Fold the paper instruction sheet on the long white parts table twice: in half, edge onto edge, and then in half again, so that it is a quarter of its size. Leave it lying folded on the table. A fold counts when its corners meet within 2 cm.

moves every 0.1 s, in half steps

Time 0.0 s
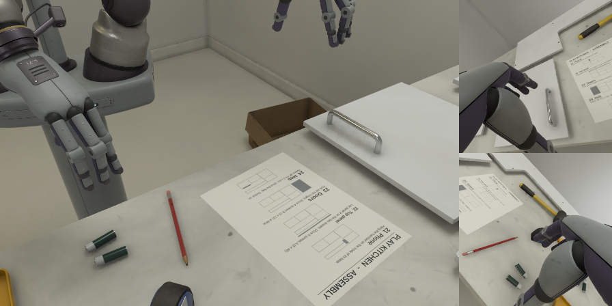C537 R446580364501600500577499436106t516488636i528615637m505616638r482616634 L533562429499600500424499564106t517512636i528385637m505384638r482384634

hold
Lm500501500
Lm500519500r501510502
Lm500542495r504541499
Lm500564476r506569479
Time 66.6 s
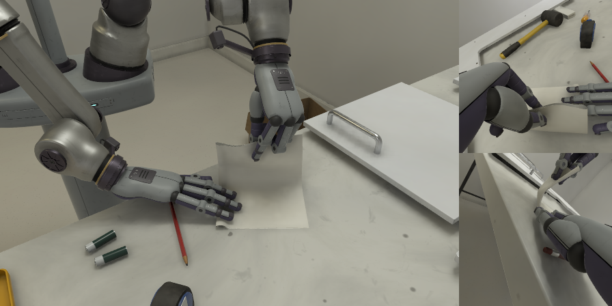C537 R475632379531595493594468489033t561615582i533658605m506670610r478662605 L510600386475597500458489590000t517458638i523445638m505465592r489472570

R498514489m500486514 L508506447526494501500m500502495
R498514491 L508512445527494499500
R497516493 L508516445525494497500m500502495
R497516493 L508520449525498498500
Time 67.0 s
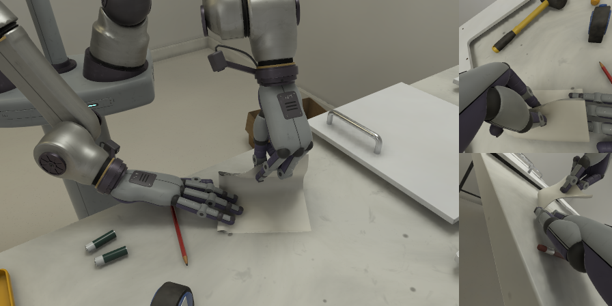C537 R475632377531595493594468489033t561615582i533658605m506670611r478662605 L511603375475595518454472584000t517458638i523445638m506466591r489472570

L506520458520502500500m500502495
R496514497 L502516470514506503500
L499510482506508503500m500501495
L499504492502506502500
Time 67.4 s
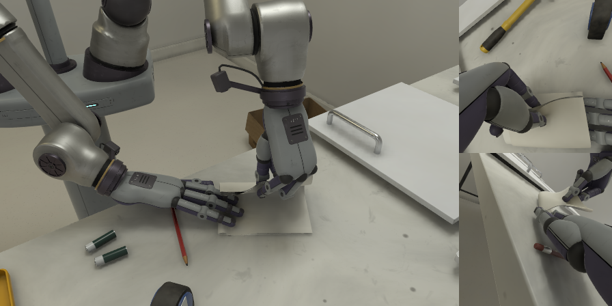C537 R476632376531595493594468489033t561615582i533658605m505670611r478662605 L511605370474593527458464583000t516458638i523445638m505466590r489472570

Lm500501495
hold
Lm500501495
hold
Lm500501495
hold
Lm500501495
Lm500501495
Lm500501495
Lm500501495
Lm500501495
Lm500501495
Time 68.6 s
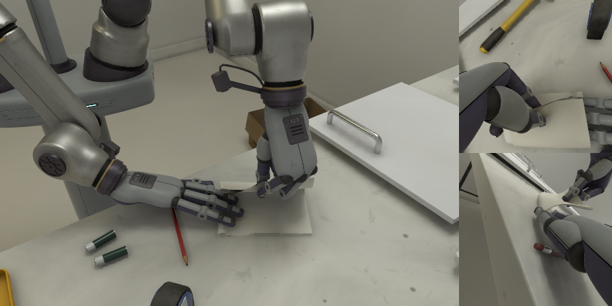C537 R476632376531595493594468489033t561615582i533658605m506670611r478662605 L511605370474593527459464583000t515458638i523446638m506466587r489472570

hold
Lm500501495
hold
Rm500487514 Lm500501495
hold
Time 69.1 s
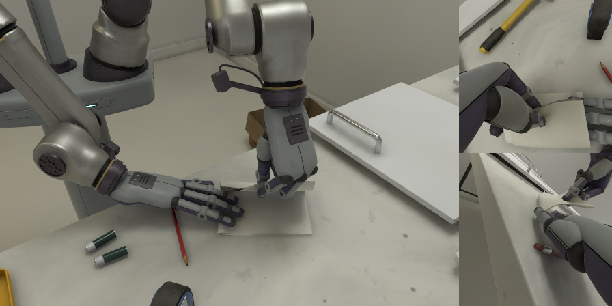C537 R476632376531595493594468488033t561615582i533658605m505670611r478662605 L511605370474593527459464583000t515458638i523446638m506466586r489472570

Lm500501495
Rm500487513
Rm500486514 Lm500501495
hold
Rm500487514 Lm500501495
hold
Rm500488513
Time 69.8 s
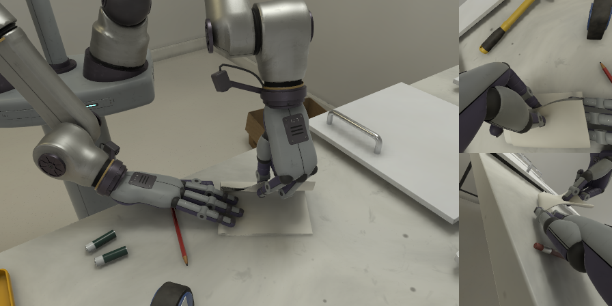C537 R476632376531595493594468488033t561615582i533658605m506670611r478662605 L511605370474593527459464584000t515458638i523446638m506467584r489472570

Rm500487514 L500502500500502500500m500501495
R495516503m500484516 L494502499500506500500
R495512503504502509500 L490500498500508502500
R495500503503502505500m500484515 L490500500500508502500
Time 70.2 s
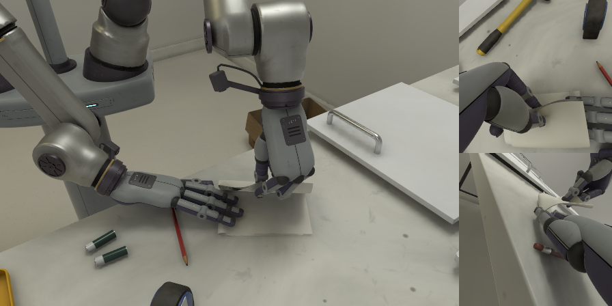C537 R476632376532595493594468488033t561615582i533658605m505669612r478662605 L510605370474592528462464585000t515458638i523446638m506467584r489472570

R498488500502502502500
R499486494502500500500m500491508
R496490491502500498500m500496503
R481494490500500498500m500501499
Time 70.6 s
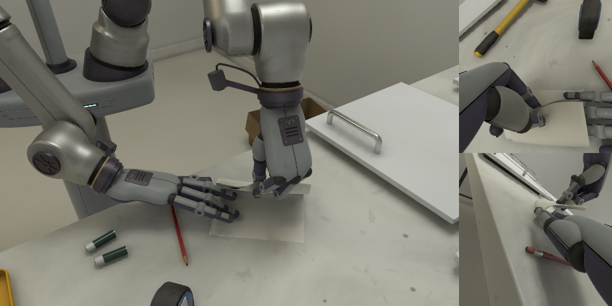C537 R475629375534594494593465488028t561615582i533658605m505659622r478662605 L509605370475592529464464586000t515458638i523446638m505467584r489472570

R467498494500500498500m500506494
R445500498m500509492 L500502498
R433498502m500508492 L499504496
R432492504502500502500m500505494 L499510492
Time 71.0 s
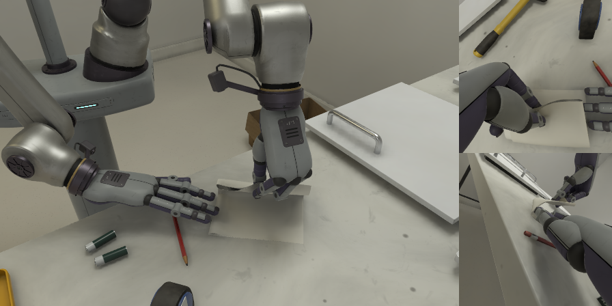C537 R464629374536593493592464488032t561615582i533658605m506668614r478662605 L509606369475592529464463586000t515458638i523446638m506467584r489472570

R442484507501500506500 L500514488
R451472509501500506500m500502497 L500516488
R464468508501500506500 L500512490
R481480505
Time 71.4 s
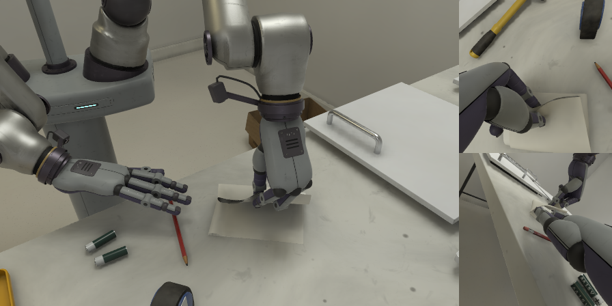C537 R453623376532594494594467487034t561615582i533658605m506671610r478662605 L509609367475592529464463586000t515458638i523446638m505467584r489472570

hold
L500500500
hold
R507504497502502500500
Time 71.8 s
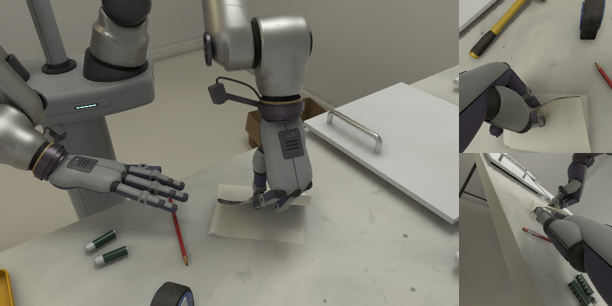C537 R453623376532595494594468487034t561615582i533658605m505671609r478662605 L509609367475592529464463586000t515458638i523446638m506467584r489472570

R530516489502508500500
R552526483500512500500
R562524483498510500500
R558516484498506500500
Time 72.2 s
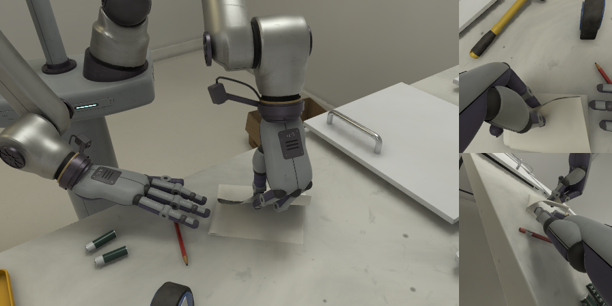C537 R464628373531595492593468481034t561615582i533658605m505671609r478662605 L509609367475592529464464586000t515458638i523446638m506467584r489472570

R547510490
R530510493500502502500
R514520499499500504500
R504526499501500506500
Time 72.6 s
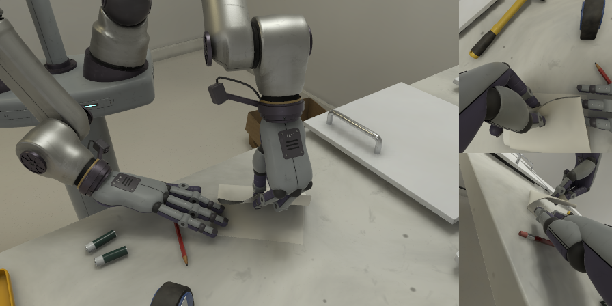C537 R469631372528596492593471480034t561615582i533658605m506671609r478662605 L509609367475592529464464586000t515458638i523446638m505467584r489472570

R500522500
R498514500i500500501 L498502500500502500500
L496502499500504502500
R498510502501500504500i500498503m500497503 L494502501498508502500
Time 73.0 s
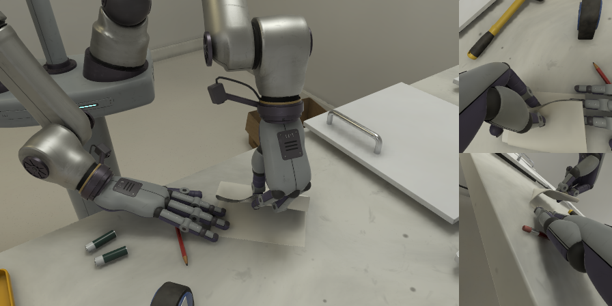C537 R470633371529595492593470480036t561615582i534661603m506673607r478662604 L509609367475592529466464587000t515458638i523446638m505467584r489472570

Rm500497504 L491504502496512501500
Ri500496504m500494506 L489506502496512501500
Ri499496504m500494507 L491504502498512502500
Ri499496505m500493507 L493502503498508502500
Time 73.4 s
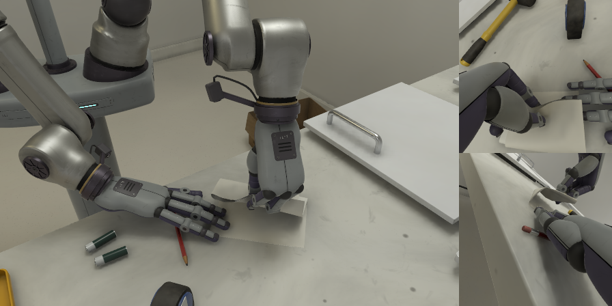C537 R470633371529595492593470480035t561615582i534660603m506672607r478662605 L507610367477593529474466590000t515458638i523446638m505467584r489472570

Rm500493508 L498502502
Ri499496505
R495510503m500493508
Ri499496505m500493509
Ri499496505
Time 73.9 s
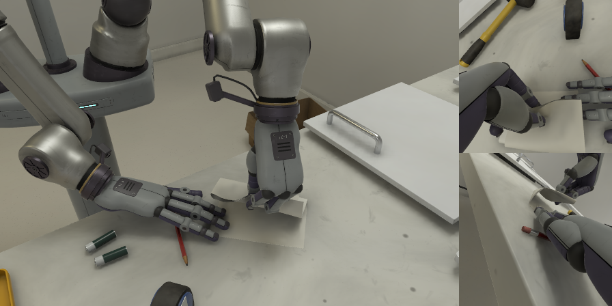C537 R470632371529595492593470480035t561615582i534660604m505671609r478662605 L506610368476593528475466591000t515458638i523446638m506467584r489472570

Rm500492509
Ri499495505m500492509
Rm500492509
Rm500492509
Rm500492509
Rm500492509
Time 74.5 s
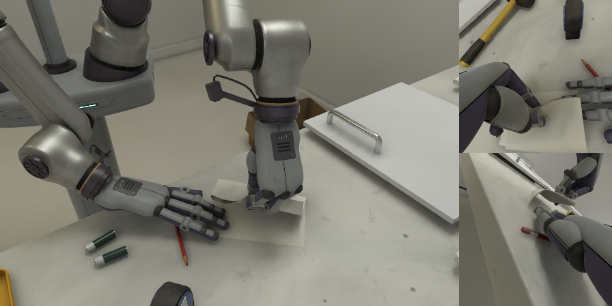C537 R470632371530595491593469480033t561615582i533658605m505671610r478662605 L506610368476593528475466591000t515458638i523446638m505467584r489472570

L500502498500502500500t503483495i499511496m500501497r500500501
Rm500492509 L499506494496502499500t503488497i500506498m500500502r500500506
Ri500497505 L498510487492504501500t502494498i500500499m500499508r500498512
Rm500492510 L499514486489506502500t502502499i501491501m500497513r500497513
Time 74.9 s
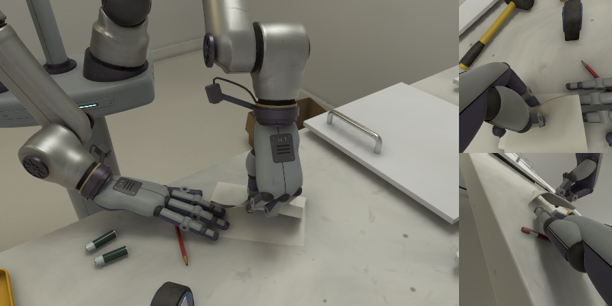C537 R470632371530595491593469480033t561615582i533658606m506671610r478662605 L506611366477594526476469592000t515458638i523446638m506466586r489472576

L498516487485508503500t502497498i500496500r500498510
Ri500497504 L498518487479510506500t501503499i501492499r500499507
Rm500489511 L500518490472512509500t499500499i500499498m500499506r500499504
Rm500489511 L501514494468514508500t498507499i500494499m500499503
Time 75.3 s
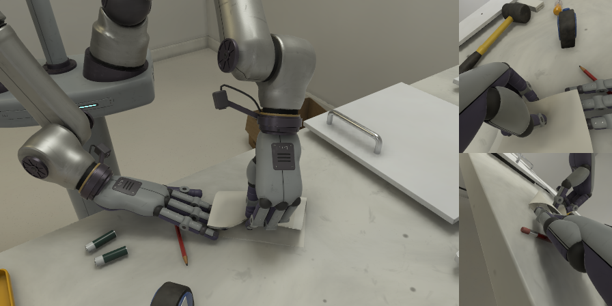C537 R470632371530595491593468480033t561615582i533658607m505670611r478662605 L506615363474596513484482597000t518458636i523438638m505465595r489470588

Ri500498502m500490510 L501508496466514506500t498506500i500497500m500499503
Ri500498501m500493508 L498506498464514506500t498512500i501492501
Ri500499501 L498504500467512504500t498509500i500496500
Ri500499501 L500502498475508503500t499511500i501493500
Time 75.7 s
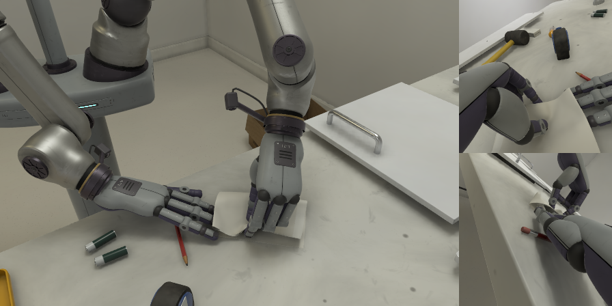C537 R470632371530595491593469480033t561615582i533658606m505670611r478662605 L506616361472595491494507600004t517468636i524431638m505464598r489469588

Ri500498501m500494507 L500502498485504503500t499508500i500497500
Ri500498501m500494507 L500502500491500502500t499508500i500496500
Ri500498501m500494507 L500502500
Rm500494507
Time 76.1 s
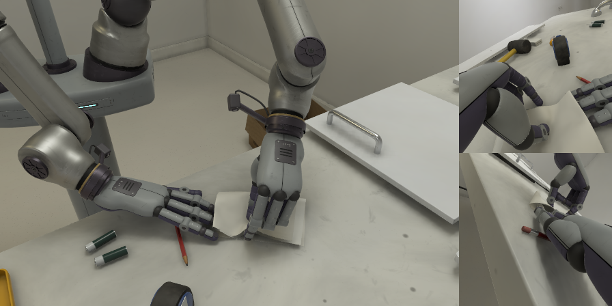C537 R470632371530595491593469480034t561615582i533659605m506671610r478662605 L506616360470594484495515599013t517475636i524426638m506464598r489469588

Rm500494507 Lt499503501
Ri500498503 L500502502t499502501
Ri500497504m500493507 Lt499501502
R497508504i500498503m500493508
R497500504501500504500m500491509 Lt499501501
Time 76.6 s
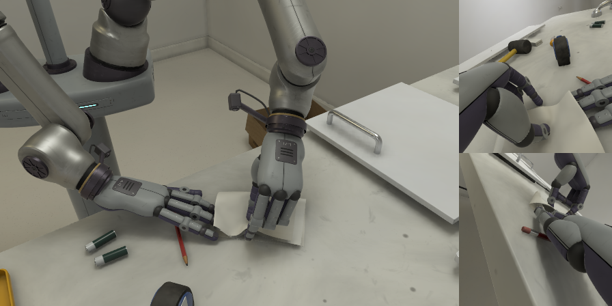C537 R470632371530595492593469480034t561615582i533658605m505671610r478662605 L506615360470594484495515599012t517474637i525426638m505464598r489469588

R495492503m500491509 Lt498501501
R489492502502500502500m500492508 Lt498500500
R479496504i500501499
R464498508
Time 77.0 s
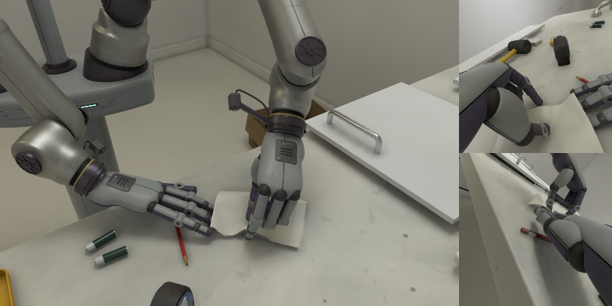C537 R467630372530595492593469480030t561615582i533658607m506665615r478662605 L506616361470594484495515599012t517473637i525426638m506464598r489469588

R456496516502502500500 Lt497500500
R456490530502504498500i500501499m500498502
R464484542502506498500m500501499 Lt497500500
R481480549502508498500m500505495 Lt497500500
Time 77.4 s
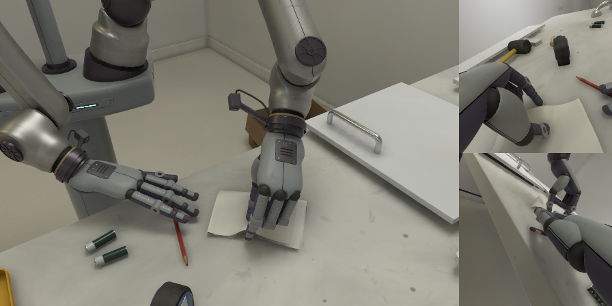C537 R458628379531595492592468476030t561615582i533659605m505664617r478662605 L506616361470594484495515599011t517473637i525426638m505464598r489469588

R498480555502506498500m500506494
R508482556500506500500 Lt498500500
R511484551m500503497 Lt498500500
R511488541498502500500
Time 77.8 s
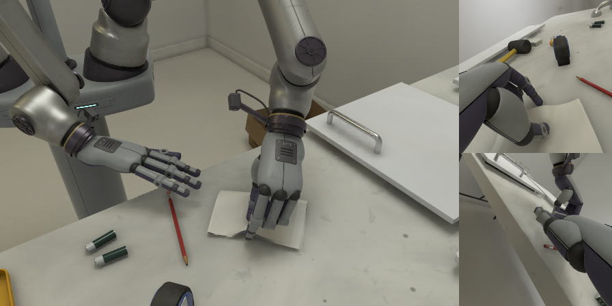C537 R459624391532594491590467473033t561615582i533659605m506670611r478662605 L506616361470594484495515599011t516472637i525426638m505464598r489469588

R507492526 Lt498500500
hold
hold
hold
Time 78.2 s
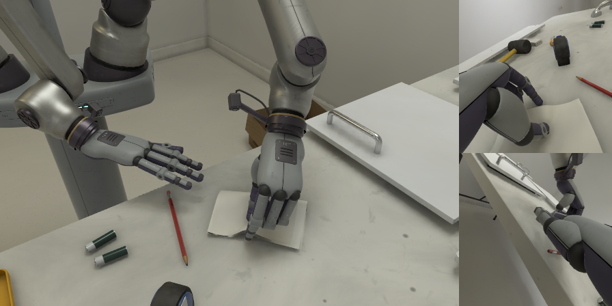C537 R460623393532594490590467472034t561615582i533659605m505670610r478662605 L506616361470594484495515599011t516472637i525426638m506464598r489469588

R532502514504502499500 L498504500504504499500t498499500
R564504526507504497500 L498506498511504498500
R586506532509504498500 L499506496513504498500
R593506525509504498500 L497506495515504497500
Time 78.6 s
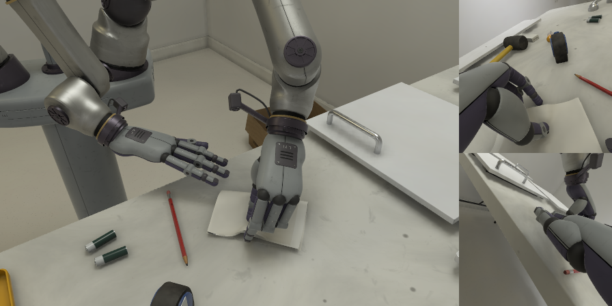C537 R474624399533594494589467468034t561615582i533659605m505670610r478662605 L506616360471595492498508600010t516471637i525426638m506464598r489469588

R600504510507500497500 L497506495513504496500t498500499
R607502495 L499504496509502496500
R610500478
R609502470 L500502500502500498500t499501500
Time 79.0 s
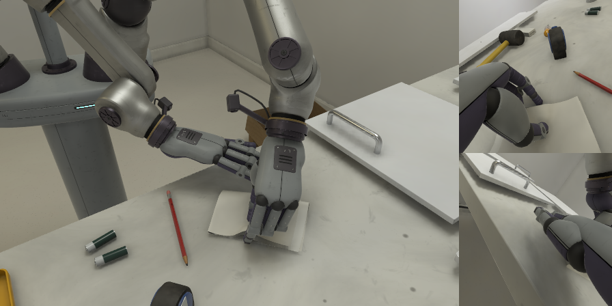C537 R498625397533594497589468468034t561615582i533659605m506670610r478662605 L506616360473596498499502600010t516471636i525426638m506464598r489469588

R585504469
R559506476 L498502500t501499500i500503499r500500499
R531514485496500497500 Lt501495499i499507498m500501497r500501496
R511524494 Lt501491499i499509498m500502495r500502495
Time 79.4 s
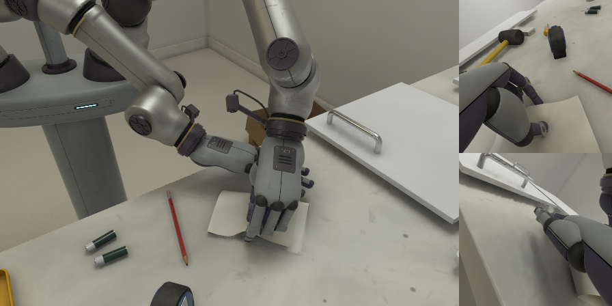C537 R509627393533594496589467468034t561615582i533659605m505670610r478662605 L505617360473596498499502600005t516469636i524430637m506464597r489470586

R500526498 Lt501492499m500502495r500501495
R500522500 Lm500502495r500501495
R500522500 Lt500499500i500501500m500502495r500501495
R500518498 Lt500501501i500499501m500502495r500501495
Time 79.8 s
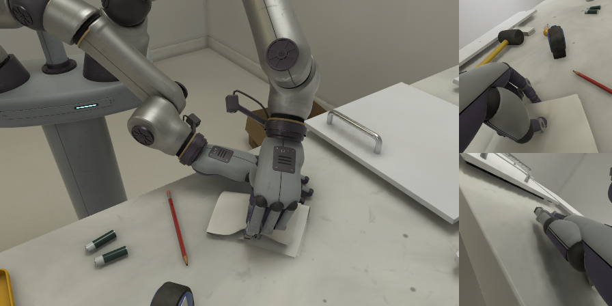C537 R509632393534594496589467468034t561615582i533659605m506670610r478662605 L505617360473596498499502600000t517463635i524435636m505467590r489471579

R498512498 Lt500502501i500498501m500501495r500501495
R498502500 Lm500500497r500500498
R500484500m500499501 Li500499501m500499501r500500502
R496468501500500500500 Li500499501m500499504r500499504
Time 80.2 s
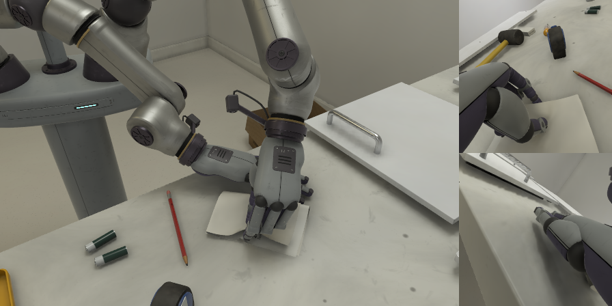C537 R509631393534594495589466468034t561615582i533659605m506670611r478662605 L505617360473596498499502600000t517464636i524433637m506467588r489472578

R472468509498500498500 Lm500499505r500499505
R444482516 Lm500499504r500499504
R414490523498502500500 Lm500499504r500499504
R394494523498504502500
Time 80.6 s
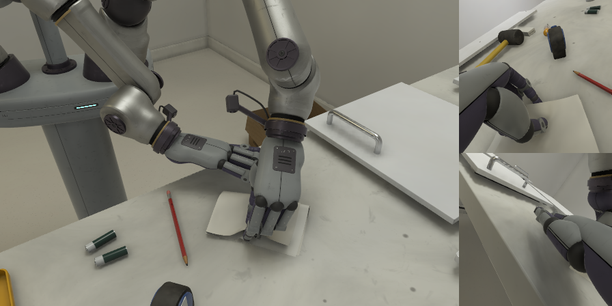C537 R495627397536593493588464468033t561615582i533659605m506670611r478662605 L505617360473596498499502600000t517464636i524432638m506466593r489470583

R396496503500504502500 Lm500499502r500500502
R409498475501502504500 Lm500499502r500500502
R430502452
R447508443500500500500
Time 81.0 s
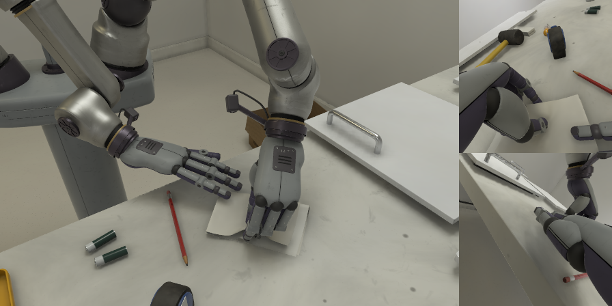C537 R477626390535594493588465467033t561615582i533659605m506670611r478662605 L505617360473596498499502600000t517464636i524432638m506465595r489470585

R472524462
R492536488 Lm500500501
R500534498 Lt499502500
R500524498
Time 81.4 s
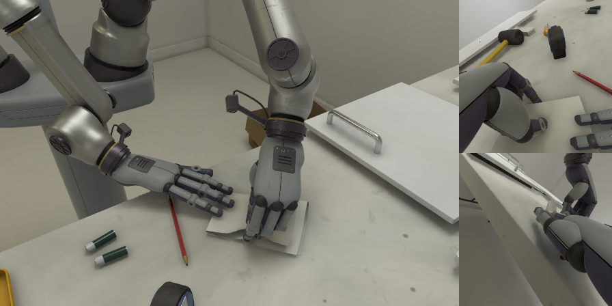C537 R474633387535593492587464467034t561615582i534659605m505671610r478662605 L505617360473596498499502600000t517464636i524432638m505465596r489470585

R500516500
Lt500501501r500500501
Ri500498502m500498502
Ri500498503m500498503r500499501
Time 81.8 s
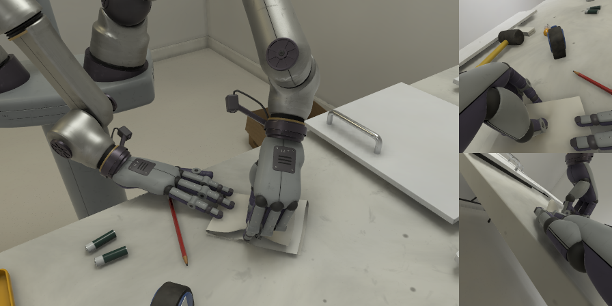C537 R475634387536593492587463467035t561615582i534660604m505671609r478662604 L505617360473596498499502600000t517465636i524432638m506465596r489470586

hold
Ri500497503r500497502
Rm500497503r500497503
Rm500497503r500497503 L500500500
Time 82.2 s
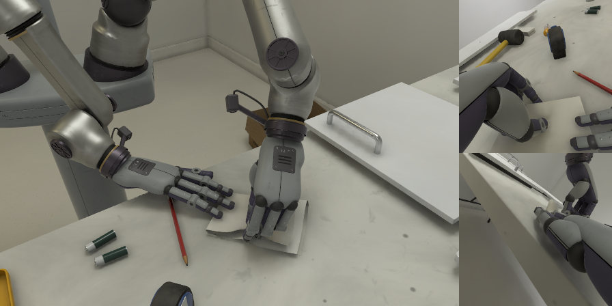C537 R475633387536593492587463467034t561615582i534659605m505671610r478661605 L505617360473596498499502600000t517465637i524432638m506465596r489470586

Ri500498503m500497503 L500486498496500501500t499503500i500499500
Ri500498503r500498503 L499474496489500502500i500498500m500499502r500499501
L501474494489500502500t500508500i501492500r500499502
L506482489491502502500t500507500m500499502
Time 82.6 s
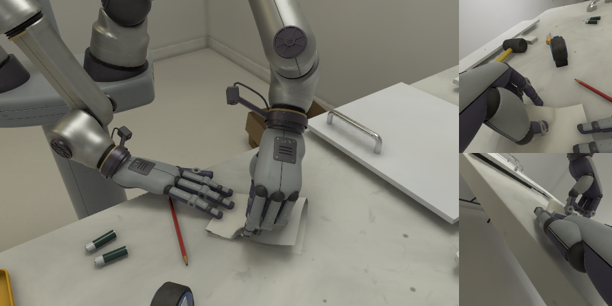C537 R475633386536593492587463467033t561615582i533659606m505670610r478660606 L505612359472596492499508600009t516471637i524427638m505464598r489469588

Rm500497504 L517492483493502503500
L528498479495500503500
L528500479
L523502484498500500500
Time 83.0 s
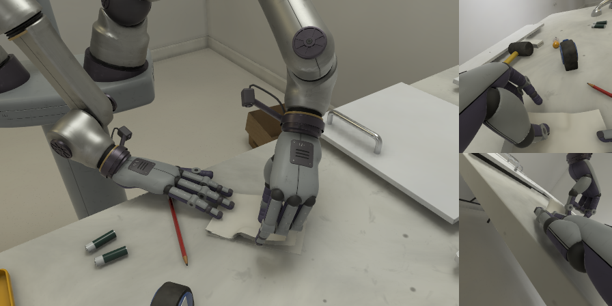C537 R475633386536593492587463467033t561615582i533658606m506670611r478660606 L511611354470595490499511599013t516474637i525424638m505464599r489469588

L514510490
Ri500498501 L505520497498498500500
L500526500
L500524500
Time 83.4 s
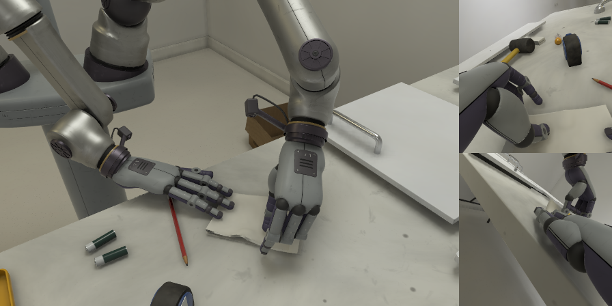C537 R475633386537593492587463467033t561615582i533658605m505670611r478660606 L512616353471595489499512599013t516474637i525424638m505464599r489469588

Ri500499502 L500514500
hold
hold
hold
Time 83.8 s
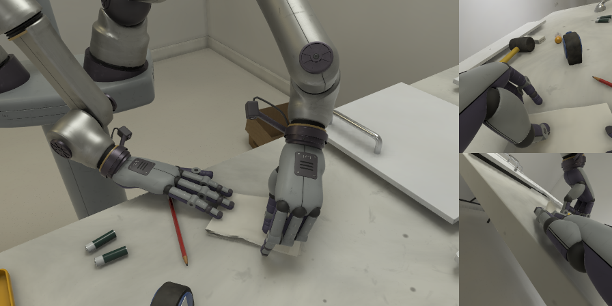C537 R475633386537593492587463467033t561615582i533658606m506670611r478660606 L512616353471595489498512599013t517473636i525424638m505464599r489469588

R500486502502500502500
R503468505i500499501
R530466522501508496500m500499501r500500501
R560478540499516492500i500501499m500502498r500501499 Lt498501501
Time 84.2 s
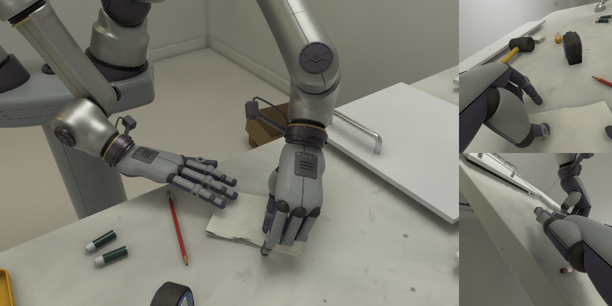C537 R479628390538592491585461464031t561615582i533657607m506668614r478659608 L512616353471595489499511599013t517473636i525424638m506464599r489469588

R583490534498514491500i500501498m500502497r500501498
R595496516497510495500i500501499
R603496495498504498500m500501499r500501498
R607494481500498500500r500501498
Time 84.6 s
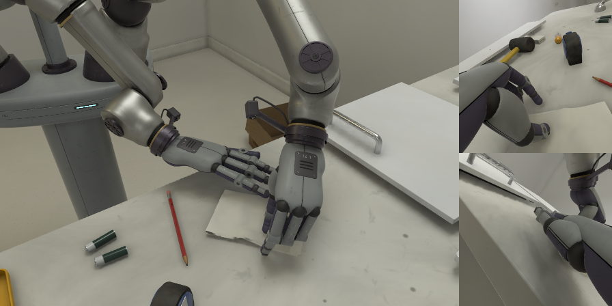C537 R500627392540591487581458459033t561615582i533659606m505670611r478661606 L512616353471595489498511599013t517473637i525424638m506464599r489469588

R588494478r500499500 Lt498502500
R566496482500498498500r500500501
R535508488500498498500m500501499
R509522494m500499500
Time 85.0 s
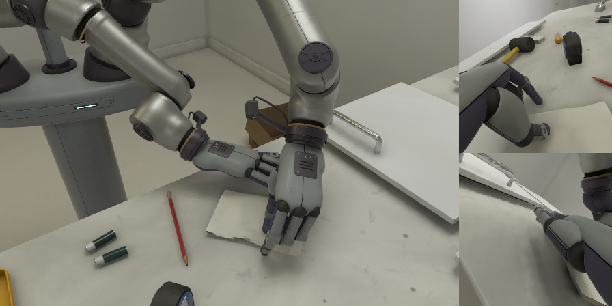C537 R512627389540591489582459460034t561615582i533659606m506671610r478661606 L512616353471595489498511599013t517473637i525424638m505464599r489469588

R500526498
R500526500r500501499
R502522500
R500520500m500501500
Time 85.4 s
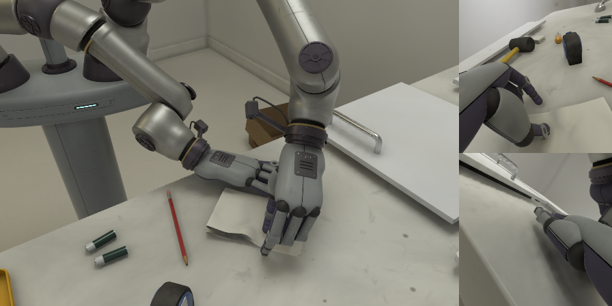C537 R512633389540591488582458460033t561615582i533659606m506669611r478662605 L512616353471595489498511599013t517473637i525424638m506464599r489469588

R500516498
R500516498 Lt498502500
hold
Rm500501499 Lt497503500
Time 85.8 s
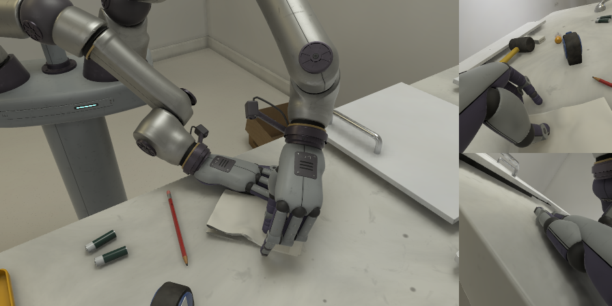C537 R512635388541590488582458460034t561615582i533659606m505671611r477663603 L512616353471595489499511599013t517474637i525424638m506464599r489469588

Rr500498502
hold
Rr500496504
R500502500r500496504
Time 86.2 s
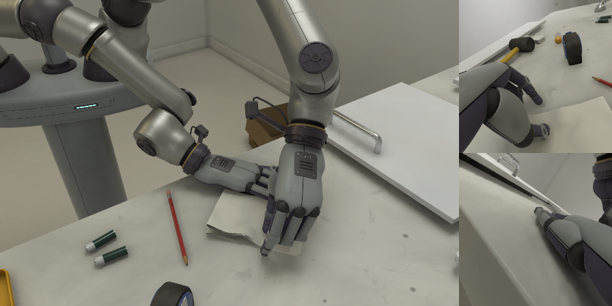C537 R512635388541591488582458461034t561615582i533659606m506671610r478662604 L512616353471595489498511599013t517474637i525424638m505464599r489469588

Rr501496504
R498500500r500496504
R498488500r500496505
R498474500502498500500r501495506
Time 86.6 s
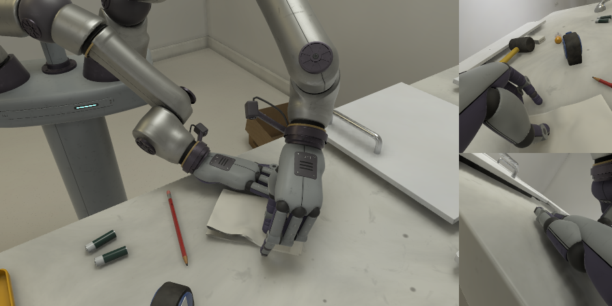C537 R512633388541591488582458461034t561615582i533659606m505671610r478658608 L512616353471595489498511599013t516474637i525424638m506464599r489469588

R497468504502488502500r500498503
R494476509501480504500r500501499
R495502507502486502500r500503497
R499524504r500503497
